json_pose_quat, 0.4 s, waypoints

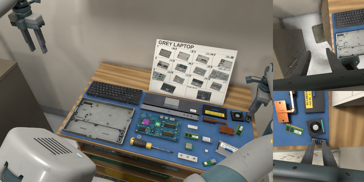R 636 -698 879, 0 1 -100, 93 -38 -1, 24. L 699 338 1154, 0 0 -100, -19 -98 1, 52. Base. Camera -56 -180 1696, 69 6 -72, 8 -100 0
{"right": {"position": [0.636, -0.698, 0.879], "rotation": [0.005, -0.830, -0.557, -0.001], "gripper": 0.024}, "left": {"position": [0.699, 0.338, 1.154], "rotation": [0.002, 0.996, -0.095, -0.001], "gripper": 0.052}, "base": [0.000, 0.000, 0.000]}

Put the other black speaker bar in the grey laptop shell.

{"right": {"position": [0.637, -0.700, 0.848], "rotation": [0.001, -0.831, -0.557, -0.001]}, "left": {"position": [0.698, 0.338, 1.155], "rotation": [0.003, 0.996, -0.095, -0.001]}}
